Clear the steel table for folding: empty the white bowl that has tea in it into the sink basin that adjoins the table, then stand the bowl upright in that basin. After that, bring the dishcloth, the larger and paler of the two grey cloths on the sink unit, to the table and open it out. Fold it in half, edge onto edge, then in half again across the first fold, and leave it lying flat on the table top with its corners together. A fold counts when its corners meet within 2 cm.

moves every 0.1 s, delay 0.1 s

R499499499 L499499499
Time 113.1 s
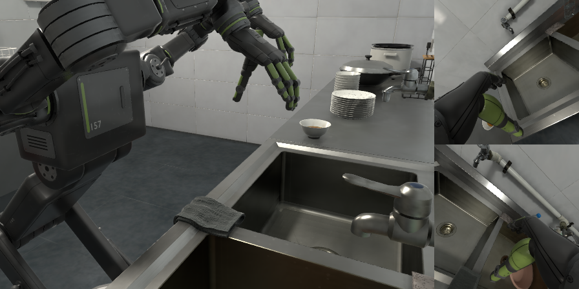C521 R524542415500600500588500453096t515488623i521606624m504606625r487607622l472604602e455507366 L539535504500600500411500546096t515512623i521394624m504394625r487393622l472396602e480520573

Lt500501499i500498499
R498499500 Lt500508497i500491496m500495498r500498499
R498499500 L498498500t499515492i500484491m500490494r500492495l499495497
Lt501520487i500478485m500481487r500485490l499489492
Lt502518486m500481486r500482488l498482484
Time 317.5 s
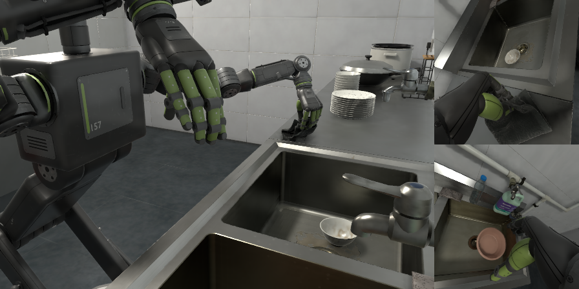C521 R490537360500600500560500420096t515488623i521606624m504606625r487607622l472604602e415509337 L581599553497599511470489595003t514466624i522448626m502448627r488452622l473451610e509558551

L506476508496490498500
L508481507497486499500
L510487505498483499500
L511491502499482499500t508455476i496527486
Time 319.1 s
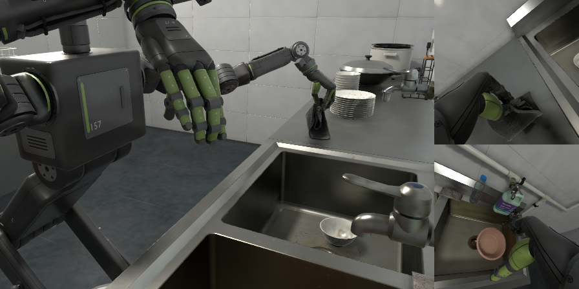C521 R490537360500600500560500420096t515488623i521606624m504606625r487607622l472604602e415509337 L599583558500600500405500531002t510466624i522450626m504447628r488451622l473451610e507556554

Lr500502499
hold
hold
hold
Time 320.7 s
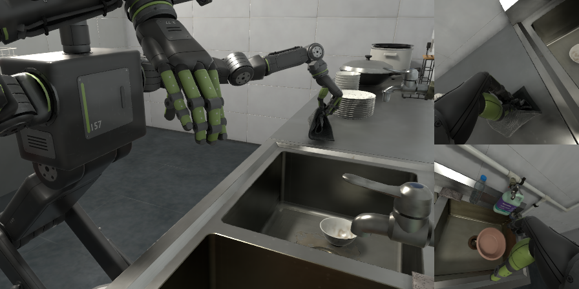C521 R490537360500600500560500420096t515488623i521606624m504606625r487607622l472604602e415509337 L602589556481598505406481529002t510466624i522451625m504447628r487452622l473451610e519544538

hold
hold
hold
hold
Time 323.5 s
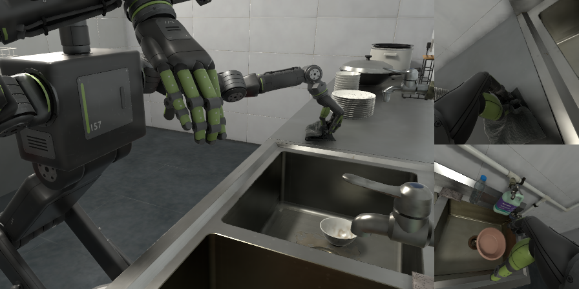C521 R490537360500600500560500420096t515488623i521606624m504606625r487607622l472604602e415509337 L605605552488599503402488518002t510466624i522451625m504447628r487452622l473451610e514560543

L503497496499499497500
L502505497
hold
hold
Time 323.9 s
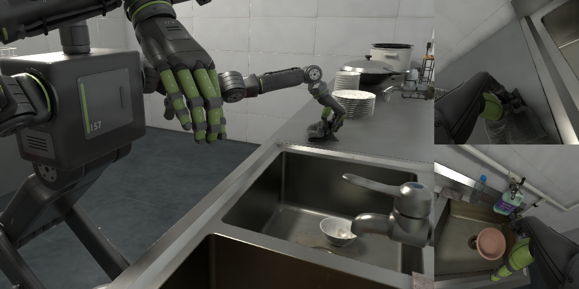C521 R490536360500600500560500420096t515488623i521606624m504606625r487607622l472604602e415509337 L606605551491600501402491517002t510466624i522451625m504447628r487452622l473451610e514561543

L499499500
hold
hold
L500498499500500498500t511456477
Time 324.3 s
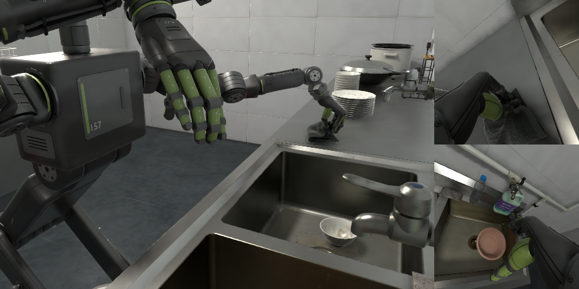C521 R490537360500600500560500420096t515488623i521606624m504606625r487607622l472604602e415509337 L607605551491600501402491517002t510466624i522451625m504447628r487452622l473451610e514561542

L502498499500500497500t509467485i497515492m501510493r500495500l499495500
L503498500499499496500t506491497i499495499m500493499r500489500l498487501
L503497499499499496500t505510500i499483501m500485498r499480500l499480500
L503498499500500496500t505513501i497480500m500486499r501484500l500481500
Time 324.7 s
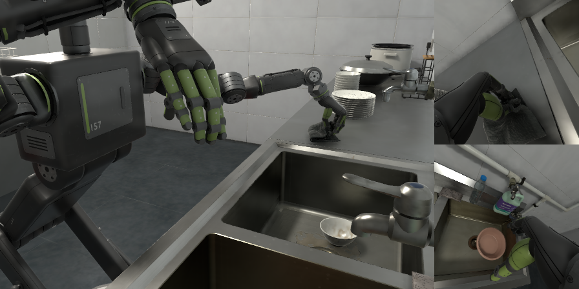C521 R490537360500600500560500420096t515488623i521606624m504606625r487607622l472604602e415509337 L608605551495600501401495516004t511465624i524448626m504444628r487447622l472447610e514562543

L502498499500500496500t505515500i498483498m500487497r501491499l501489499
L501498499t503511500i499491499m500494499r501494499l501494499
Lt502508499i500498499m500499499
Lt500505500i500502501r500497500
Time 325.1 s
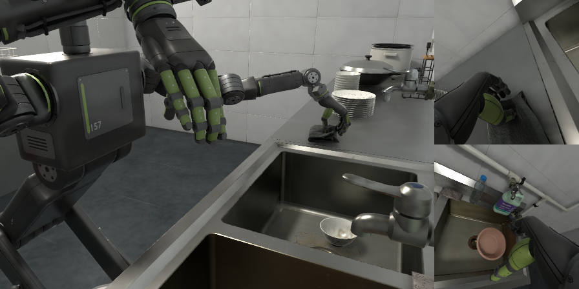C521 R490537360500600500560500420096t515488623i521606624m504606625r487607622l472604602e415509337 L610605550500600501401500516035t516478624i521428625m504428625r488432621l472429609e513563544

Lt500502500
Lt499500500
Lt499498500
Lt499497501
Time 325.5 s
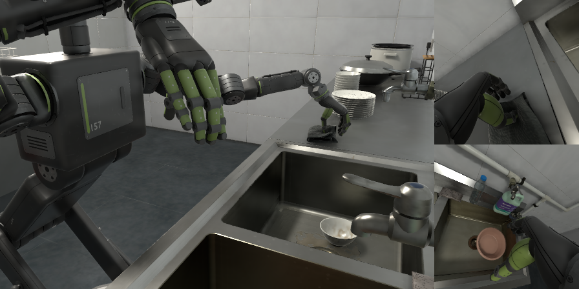C521 R490537360500600500560500420096t515488623i521606624m504606625r487607622l472604602e415509337 L610605550500600500401500516038t517482624i521429626m504429625r488429621l472427609e513563544

Lt499497501
Lt499497501
Lt499497500
Lt499497500
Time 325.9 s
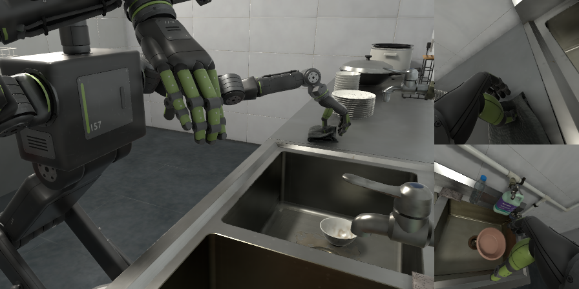C521 R490537360500600500560500420096t515488623i521606624m504606625r487607622l472604602e415509337 L610605550500600500401500516035t516479625i521430626m504429625r488429621l472427609e513563544

Lt499497500
L499498500
L500494499499500498500
L501489499
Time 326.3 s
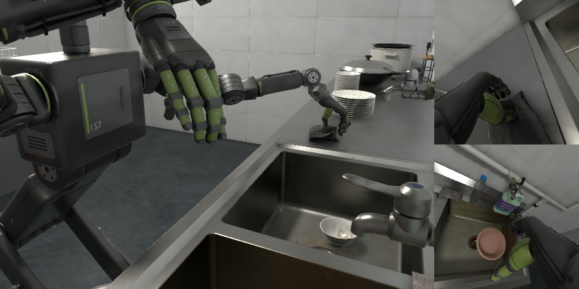C521 R490537360500600500560500420096t515488623i521606624m504606625r487607622l472604602e415509337 L610605550500600500401500516032t515476625i521430626m504429625r488429621l472427609e513563544

L502485500500500497500
L503483499500500497500t500501500
L504483501500500497500
L505483504500501497500
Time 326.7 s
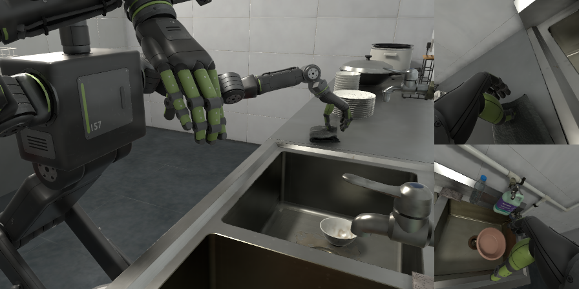C521 R490537360500600500560500420096t515488623i521606624m504606625r487607622l472604602e415509337 L611600550503600500401503516031t514476625i521430626m504430625r488429621l472427609e513562544

L507483509499500496500
L508483512499500496500t501500500
L507485512500500497500
L505487509500500498500
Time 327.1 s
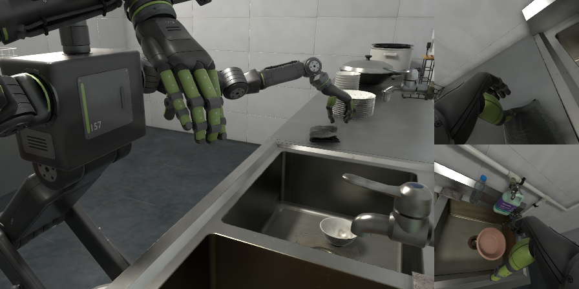C521 R490537360500600500560500420096t515488623i521606624m504606625r487607622l472604602e415509337 L615594554508600498402509516032t514477625i521430626m504429625r488429621l472427609e516557542

L502491505
hold
hold
hold
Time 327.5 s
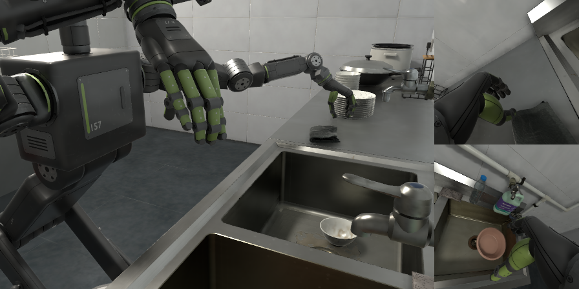C521 R490537360500600500560500420096t515488623i521606624m504606625r487607622l472604602e415509337 L617590556510599498402510516032t515477625i521430626m504430625r488429621l472427609e518550539

L498499496503495498500
L499499492505491497500
L498501487506487496500
L499500484508484495500
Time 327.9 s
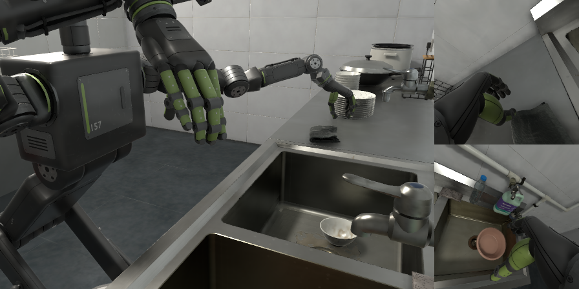C521 R490537360500600500560500420096t515488623i521606624m504606625r487607622l472604602e415509337 L617591555512599503401512510032t515477625i521430626m504430625r488429621l472427609e515557543

L499501482509483494500
L500500483508483494500
L500500484508483494500e502513489
L501499484508482494500
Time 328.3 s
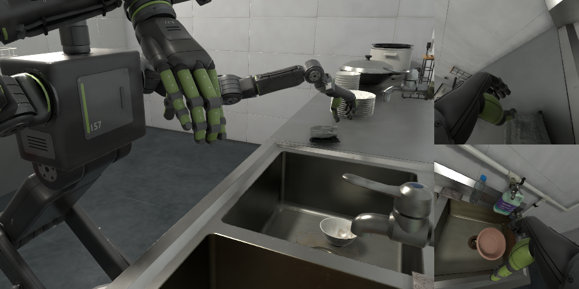C521 R490537360500600500560500420096t515488623i521606624m504606625r487607622l472604602e415509337 L617591549517597519403520488032t515477625i521430626m504430625r488429621l472427609e511565545

L501500484508482494500
L501499484509483494500
L500499484509483494500
L501499485509483494500
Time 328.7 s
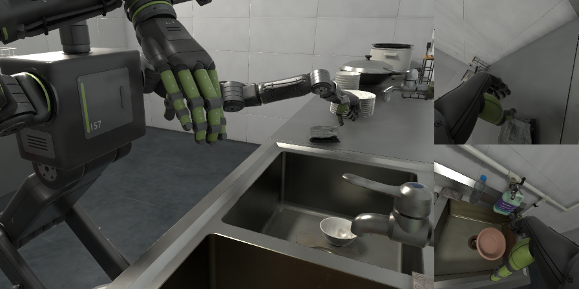C521 R490537360500600500560500420096t515488623i521606624m504606625r487607622l472604602e415509337 L618592544519592533410529469032t515477625i521430626m504430625r488429621l472427609e514569537

L501499487507486495500
L500499491506489497500
L499499496
hold
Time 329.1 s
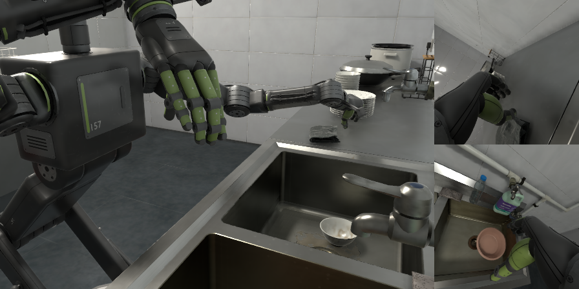C521 R490537360500600500560500420096t515488623i521606624m504606625r487607622l472604602e415509337 L619592539516586547421540454032t515477625i521430626m504430625r488429621l472427609e518570526

hold
hold
L493502505498500499500
L488507511497499499500
